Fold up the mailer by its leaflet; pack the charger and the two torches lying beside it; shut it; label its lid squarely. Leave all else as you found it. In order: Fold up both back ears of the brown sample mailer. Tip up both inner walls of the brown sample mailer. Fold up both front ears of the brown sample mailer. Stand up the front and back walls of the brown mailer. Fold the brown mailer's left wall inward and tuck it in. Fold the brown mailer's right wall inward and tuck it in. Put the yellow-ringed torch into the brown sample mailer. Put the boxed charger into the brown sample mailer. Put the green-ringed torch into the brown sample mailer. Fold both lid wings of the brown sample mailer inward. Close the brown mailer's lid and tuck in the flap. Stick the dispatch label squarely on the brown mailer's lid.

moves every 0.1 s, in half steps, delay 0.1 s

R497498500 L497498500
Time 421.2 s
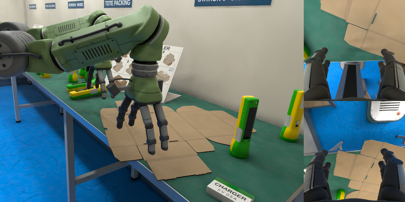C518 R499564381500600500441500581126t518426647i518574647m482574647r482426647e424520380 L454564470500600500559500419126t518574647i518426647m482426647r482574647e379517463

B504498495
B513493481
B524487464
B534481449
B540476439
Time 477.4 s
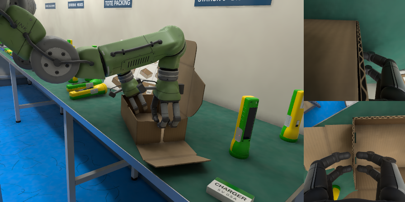C518 R516570415500600500469500595016t518483630i518515630m482515630r482484630e449520379 L495586477540591513469500595006t518511627i518488626m482487627r482511627e393533461

R511456464503500503500t500497501m500504500r500497500
R521460435506500503500t500496500i500506501m500505500r500495500 Li500505497
R525464415506500503500
R528466409506500503500t500497500i500504500m500504500r500496500
R528470412506500503500t500497500i500504500m500504500r500496500 Li500506497
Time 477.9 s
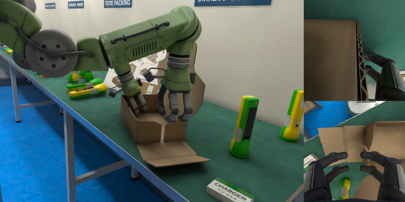C518 R521559398498600506469494595027t518478630i518521631m482521630r482478631e450516374 L495586477540591513469500595006t518511627i518488626m482487627r482511627e393533461

R528474415506500503500t500497500 Li500506496
R523492429506500503500t500497500i500504500m500504500r500496500
R515524451504500501500t500496500i500504500m500504500 Lm500501500
R508556470504500501500t500496500i500504500m500504500r500496500 Lt500498498
R505572483t500496500i500504500m500504500r500496500 Li500506495
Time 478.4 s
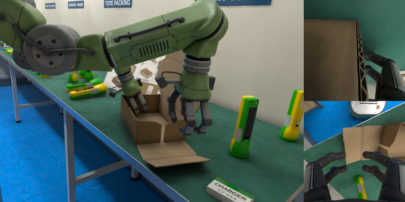C518 R526562381496599512469487594039t518473630i518527631m482527630r482473631e454516369 L495586477540591513469500595006t518511627i518489626m482487627r482511627e393533461

R502576491501500501500t500497500i500503500m500503500r500496500
R500574497t500497500i500503500m500503500 Li500507495
R499570501501500499500
R496564504 Lt500499498
R494546519
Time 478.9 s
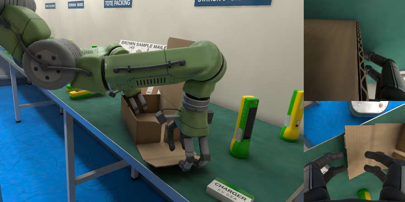C518 R527582380495599513469486594046t518469630i518531631m482531631r482469631e453522368 L495586477540591513469500595006t518511627i518489625m482487627r482511627e393533461

R487520542 Lm500501499
R483480552 Li500507495
R482440546 Lt500498499
R484418545
R483418552
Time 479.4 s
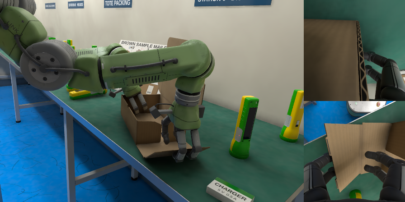C518 R523574391496599513469486594047t518468630i518531631m482531631r482469631e450522371 L495586477540591513469500595006t518511626i518489625m482488627r482511627e393533461

R479424565 Li500508494
R477432576t500501500
R476446578499500501500
R477466571497500500500 Lt500498499m500500499
R478480566497500500500r500501499e501488523
